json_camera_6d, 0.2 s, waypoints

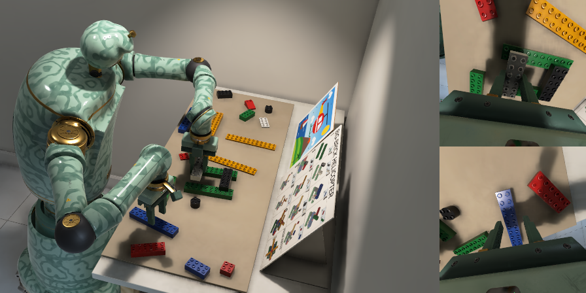R -184 200 1407, -6 80 60, -50 50 -71, 43. L -70 68 1596, -7 79 61, 98 17 -10, 30. Base. Camera 1084, 7 -80 -60
{"right": {"position": [-0.184, 0.200, 1.407], "rotation": [0.864, 0.342, -0.369, -0.499, 0.496, -0.710], "gripper": 0.043}, "left": {"position": [-0.070, 0.068, 1.596], "rotation": [0.179, -0.594, 0.784, 0.981, 0.165, -0.099], "gripper": 0.030}, "base": [0.000, 0.000, 0.000]}

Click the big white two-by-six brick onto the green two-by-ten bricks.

{"right": {"position": [-0.184, 0.200, 1.408], "rotation": [0.864, 0.342, -0.369, -0.499, 0.497, -0.710], "gripper": 0.043}, "left": {"position": [-0.072, 0.076, 1.589], "rotation": [0.170, -0.585, 0.793, 0.983, 0.153, -0.098], "gripper": 0.020}, "base": [0.000, 0.000, 0.000]}
